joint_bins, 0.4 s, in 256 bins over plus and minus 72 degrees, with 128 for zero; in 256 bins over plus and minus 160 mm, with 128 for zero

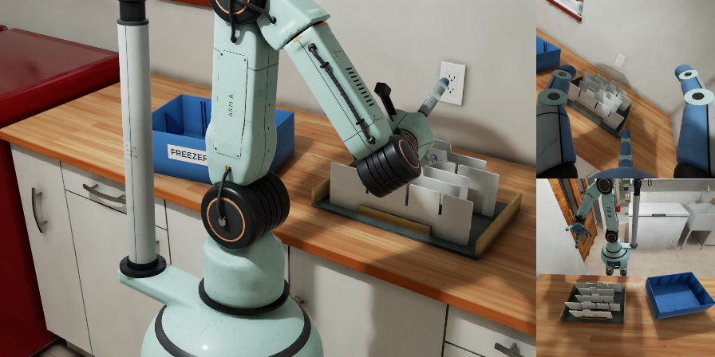R joints 87 -6 144 79 99 -48, 253 -181 365, 95 30 -10, 30 -95 -4, 142, tips 0 -82 147, 71 41 147, -71 41 147. Torso joints 311. Base. Camera -875 -710 882, 71 54 -46, 60 -80 -2

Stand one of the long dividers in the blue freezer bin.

128 128 128 128 128 128 255 128 128 128 128 128 128 128 128 128 128 188 173 128
